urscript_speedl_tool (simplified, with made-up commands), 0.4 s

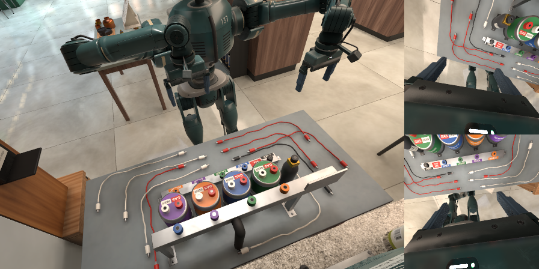R -83 425 525, 0 100 0, -92 0 -40, 110. L 347 470 601, 0 100 0, -92 0 -40, 110. Base. Camera 868, -8 76 64, 99 10 0

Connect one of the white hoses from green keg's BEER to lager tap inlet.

right: speedl(in_tool([0.000, 0.000, 0.000, 0.00, 0.00, 0.00]), a=5)
right: rq_move(0)
left: speedl(in_tool([0.000, 0.000, 0.000, 0.00, 0.00, 0.00]), a=5)
left: rq_move(0)
set_base([0.110, 0.058, -0.262])
